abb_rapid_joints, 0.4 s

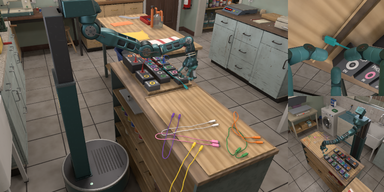R joints 16 60 46 -27 -92 -121, 635 -190 976, -4 16 -99, -18 97 16, 31, tips 0 -24 136, 20 12 136, -20 12 136. Torso joints 679. Base. Camera -180 -1329 1717, 34 77 -54, 92 -40 1
MoveAbsJ [16.0,60.2,46.2,-27.4,-92.0,-121.4], vmax, fine, tool0;
g_MoveTo 30.7;
Set_thumb [0.0,-23.8,136.3];
Set_index [20.5,11.8,136.4];
Set_middle [-20.3,11.7,136.3];
Set_torso [678.7];
Set_base [0.0,0.0,0.0];

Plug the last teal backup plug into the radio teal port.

MoveAbsJ [17.2,62.9,38.2,-24.9,-89.2,-118.0], vmax, fine, tool0;
g_MoveTo 37.6;
Set_thumb [0.0,-27.1,136.3];
Set_index [24.0,14.0,136.4];
Set_middle [-23.3,13.2,136.3];
Set_base [-0.1,0.0,0.0];
